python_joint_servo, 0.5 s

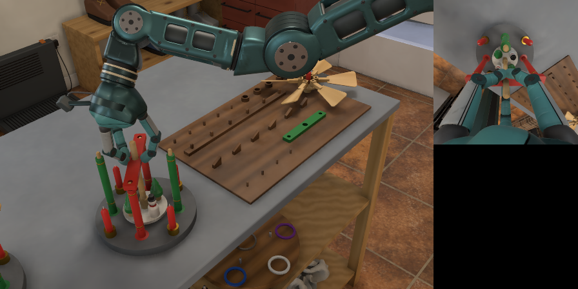R joints -54 53 52 35 -86 116, 382 514 166, 3 2 -100, 50 -87 0, 13, tips 0 -6 153, 6 3 153, -28 16 152. Torso joints 725. Base. Camera -298 685 690, 70 -38 -60, -51 -86 -5
arm.servo_j([-0.936, 0.924, 0.912, 0.618, -1.495, 2.031])
arm.gripper.move(0.013)
arm.move_thumb(0.000, -0.006, 0.153)
arm.move_index(0.006, 0.003, 0.153)
arm.move_middle(-0.028, 0.016, 0.152)
torso.move(0.725)
base.move(0.000, 0.000, 0.000)

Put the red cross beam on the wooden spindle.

arm.servo_j([-0.936, 0.923, 0.907, 0.619, -1.489, 2.027])
arm.gripper.move(0.023)
arm.move_thumb(0.000, -0.011, 0.152)
arm.move_index(0.010, 0.005, 0.153)
arm.move_middle(-0.034, 0.019, 0.152)
